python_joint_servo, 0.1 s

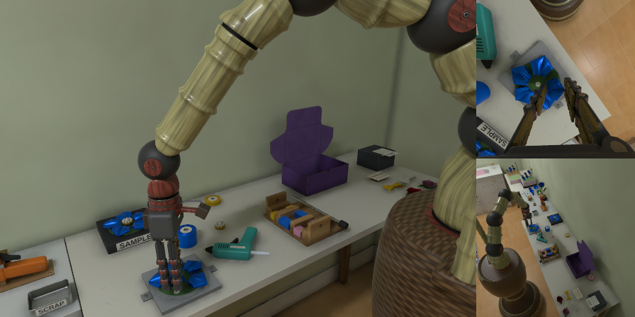R joints -51 34 29 80 0 37 -1, 424 490 64, -1 -1 -100, -79 61 0, 38. Torso joints 251. Base. Camera -166 703 564, 78 -52 -35, -57 -82 -3
arm.servo_j([-0.893, 0.599, 0.504, 1.395, 0.000, 0.649, -0.020])
arm.gripper.move(0.038)
torso.move(0.251)
base.move(0.000, 0.000, 0.000)

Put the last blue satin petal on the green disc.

arm.servo_j([-0.896, 0.635, 0.513, 1.376, 0.001, 0.624, -0.017])
arm.gripper.move(0.037)
